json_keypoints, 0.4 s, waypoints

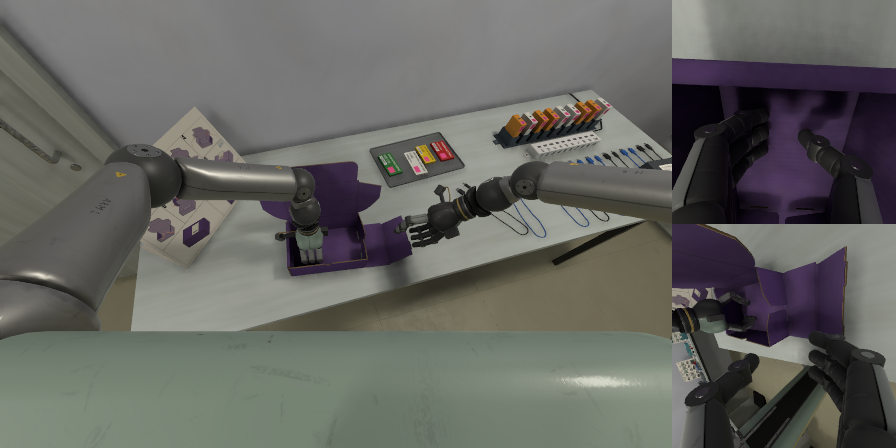R 462 -203 151, -2 66 -75, 5 -75 -66, 57, tips 0 -38 145, 23 36 147, 0 36 146, -23 36 147. L 470 76 20, -1 0 -100, 100 9 -1, 33, tips 0 25 144, 23 -25 146, 0 -25 146, -23 -25 146. Base. Head 0 60. Camera 118 -2 801, 50 0 -87, 0 -100 0
{"right": {"points": [463.8, -281.3, 241.4, 459.6, -173.7, 176.0, 463.7, -231.5, 125.7], "thumb": [0.0, -38.1, 144.9], "index": [23.0, 36.4, 146.8], "middle": [0.0, 36.3, 146.4], "ring": [-23.0, 36.3, 146.8]}, "left": {"points": [471.6, 75.6, 140.0, 496.2, 78.0, 19.6, 443.8, 73.3, 20.4], "thumb": [0.0, 25.4, 143.9], "index": [23.0, -25.1, 146.3], "middle": [0.0, -24.9, 146.3], "ring": [-23.0, -25.2, 146.3]}, "base": [0.0, 0.0, 0.000], "head": [0.000, 1.048]}

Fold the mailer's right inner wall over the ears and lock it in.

{"right": {"points": [472.0, -287.8, 216.4, 462.0, -172.6, 156.6, 468.9, -250.1, 91.8], "thumb": [0.0, -51.9, 144.9], "index": [23.0, 50.6, 146.8], "middle": [0.0, 50.5, 146.4], "ring": [-23.0, 50.5, 146.8]}, "left": {"points": [470.7, 75.7, 128.5, 495.6, 78.1, 8.0, 440.8, 73.3, 9.1], "thumb": [0.0, 27.6, 145.9], "index": [23.0, -24.5, 146.7], "middle": [0.0, -24.7, 146.5], "ring": [-23.0, -24.3, 146.8]}, "base": [0.1, -0.1, 0.000], "head": [0.003, 1.046]}
